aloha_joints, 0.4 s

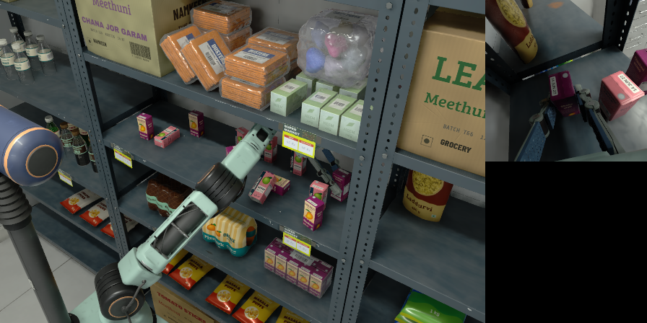R joints 30 50 56 48 89 -107 96, 605 -305 1196, -12 -77 -63, -99 15 1, 34. Torso joints 318. Base. Camera -366 -681 2021, 65 48 -59, 59 -81 -1
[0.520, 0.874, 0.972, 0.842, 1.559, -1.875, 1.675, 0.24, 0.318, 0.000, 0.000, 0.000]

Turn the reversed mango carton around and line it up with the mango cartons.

[0.531, 0.857, 0.979, 0.871, 1.563, -1.867, 1.677, 0.23, 0.318, 0.000, 0.000, 0.000]
